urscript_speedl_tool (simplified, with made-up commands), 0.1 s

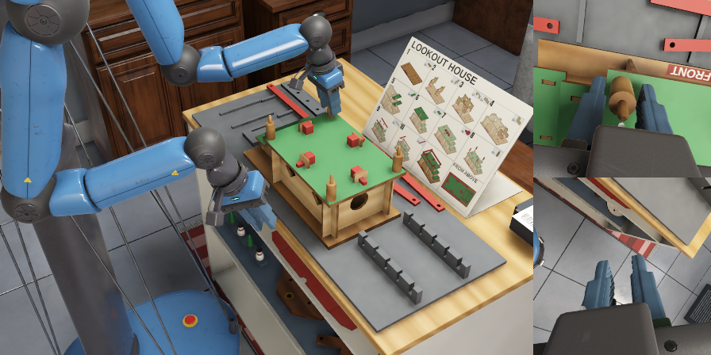R -44 854 872, 42 90 8, 89 -40 -21, 20. L 123 877 1307, 19 98 11, 49 0 -87, 32. Base. Camera 1063, -3 65 76, 100 5 0

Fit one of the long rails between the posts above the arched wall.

right: speedl(in_tool([0.000, 0.000, 0.000, 0.00, 0.00, 0.00]), a=5)
right: rq_move(202)
left: speedl(in_tool([0.020, 0.001, -0.082, 0.00, 0.00, 0.00]), a=5)
left: rq_move(169)
set_base([0.000, 0.000, 0.00])
